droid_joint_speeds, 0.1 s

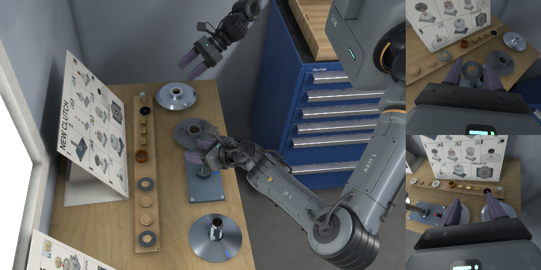R joints 57 77 -110 125 19 -30 -112, 449 -265 200, 77 29 -57, 35 -94 0, 58. L joints 49 47 -102 114 13 -30 -122, 444 39 154, 60 -58 -55, -69 -72 0, 49. Torso joints 649. Base. Camera 526 782 1073, -9 -65 -75, -99 10 3

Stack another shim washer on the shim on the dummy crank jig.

[0.00, -0.01, 0.00, 0.00, 0.00, 0.00, 0.00, 0.38, -0.15, -0.09, -0.07, 0.02, 0.25, -0.08, -0.22, 0.55, 0.000, 0.000, 0.000, 0.00]
